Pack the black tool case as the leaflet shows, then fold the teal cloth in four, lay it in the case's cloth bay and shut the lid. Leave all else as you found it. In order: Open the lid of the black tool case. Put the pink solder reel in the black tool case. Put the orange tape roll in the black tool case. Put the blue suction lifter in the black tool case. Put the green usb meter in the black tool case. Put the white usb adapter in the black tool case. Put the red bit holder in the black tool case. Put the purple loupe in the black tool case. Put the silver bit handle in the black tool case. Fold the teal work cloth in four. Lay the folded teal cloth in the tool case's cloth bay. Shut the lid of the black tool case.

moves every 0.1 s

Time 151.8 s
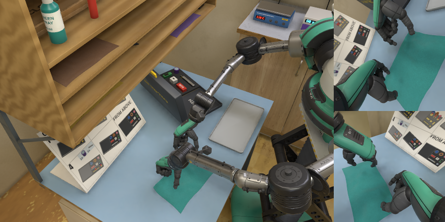C545 R521744432523588459403523496035t515512624i515581626m507543574r490541566l478539559e589681520 L506743399495596473539477411035t515487624i515418626m506456574r490460566l479461559e575660343

R492499490505476507500e490491487 L523499495506529503500
R492498489504476508500 L523499496506530502500
R492498488503476508500 L523500497506530501500
R493500487503476508500 L523501498506530501500
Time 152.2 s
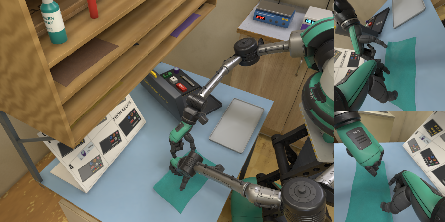C545 R518744428525593473409514462035t515512624i515581626m507543574r490541566l478539559e585678513 L515742398482597487496486401035t515487624i515418626m506456574r490460566l479461559e581663334

R493499485503477509500 L522500500507529500500
R493498483502477509500 L521500502507529499500
R493498482501478508500 L520500503507529499500e500506502
R493499483500480508500 L520499505506528498500
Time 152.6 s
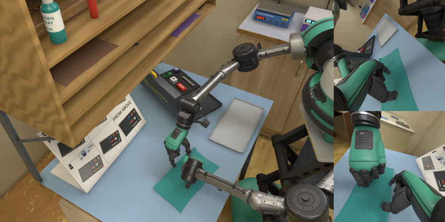C545 R515743420521596483425505434035t515512624i515581626m507543574r490541566l478539559e582679504 L524742400479598506454495411035t515487624i515418626m506456574r490460566l479461559e584667332

R495501484500483507500 L516501506505523498500
R497503487500487505500 L512504506504516498500
R498502493500493503500 L507503504502509499500
R499501498
